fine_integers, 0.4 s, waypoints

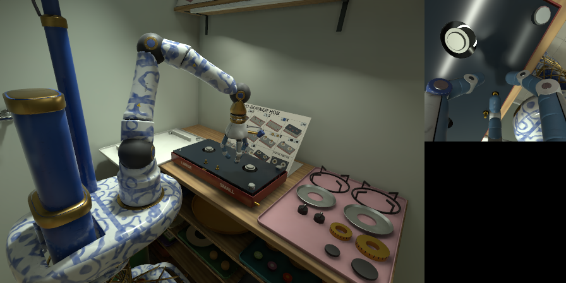R 392 -147 146, 2 0 -100, -99 15 -2, 35, tips 0 -25 146, 22 13 147, -22 13 146. Base. Camera -230 -605 527, 67 63 -38, 70 -72 4
39205,-14708,14623,-20438,23652,-199,3499,0,-2531,14640,2188,1279,14676,-2242,1283,14615,0,0,0

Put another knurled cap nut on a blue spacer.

45685,-2071,13727,-24320,19261,-287,3490,0,-2536,14645,2169,1280,14638,-2258,1278,14606,-7,14,1
